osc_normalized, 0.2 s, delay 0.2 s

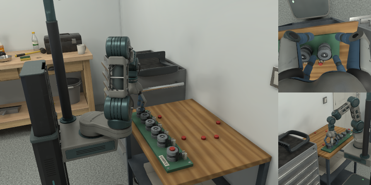R 319 151 85, 1 0 -100, 78 62 1, 85, tips 0 -52 158, 52 0 157, 0 52 158, -52 0 158. Base. Camera -38 -1086 714, 28 88 -39, 95 -31 -3

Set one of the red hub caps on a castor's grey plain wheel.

[0.123, -0.032, 0.052, 0.000, 0.000, 0.000, 0.28, 0.000, 0.013, 0.001, -0.010, 0.000, 0.001, 0.000, -0.012, 0.001, 0.017, 0.000, 0.001, 0.000, 0.000, 0.000]
